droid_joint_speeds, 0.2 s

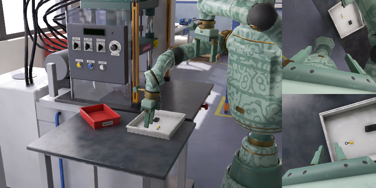R joints 88 6 -91 56 108 -101 -50, 598 -60 910, 9 -8 -99, -74 -68 -1, 36. L joints 130 8 -89 98 -93 111 -125, 347 -34 1189, 0 0 -100, 0 -100 0, 110. Torso joints 327. Camera 1129 1093 1471, -37 -87 -32, -92 39 0

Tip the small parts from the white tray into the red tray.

[-0.11, -0.09, -0.17, -0.21, -0.10, 0.30, -0.19, 0.67, 0.00, 0.00, 0.00, 0.00, 0.00, 0.00, 0.01, 0.00, 0.000]
